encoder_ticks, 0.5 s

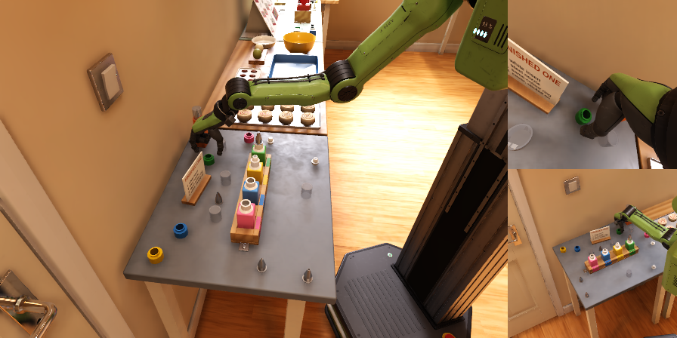R joints 29 17 64 -59 25, 632 -348 48, 0 0 -100, 88 -48 0, 39, tips 15 10 124, 15 84 126, 6 43 74, -10 41 66. Torso joints 803. Base. Camera 698 462 657, -19 -73 -65, -96 27 -2
2373,2239,2776,1374,2331,39,15,10,124,15,84,126,6,43,74,-10,41,66,803,0,0,2048

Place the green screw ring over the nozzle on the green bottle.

2380,2233,2712,1434,2321,26,15,18,124,15,76,126,6,43,74,-10,41,66,803,0,0,2048
